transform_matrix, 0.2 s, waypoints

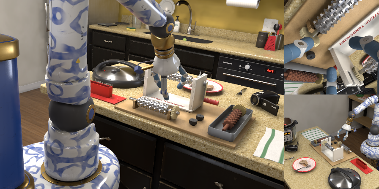R 433 -83 123, 45 2 -89, 85 27 44, 60, tips 0 -38 146, 33 18 147, -33 19 147. Base. Camera -429 -481 438, 81 47 -34, 53 -85 8
matrix: -0.255 0.853 0.455 0.433 0.961 0.274 0.024 -0.083 -0.104 0.443 -0.890 0.123; gripper: 0.060; thumb: 0.000 -0.038 0.146; index: 0.033 0.018 0.147; middle: -0.033 0.019 0.147
base: 0.000 0.000 0.000

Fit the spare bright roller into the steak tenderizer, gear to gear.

matrix: 0.007 0.841 0.541 0.417 1.000 0.000 -0.013 -0.028 -0.011 0.541 -0.841 0.090; gripper: 0.059; thumb: 0.000 -0.038 0.147; index: 0.033 0.019 0.147
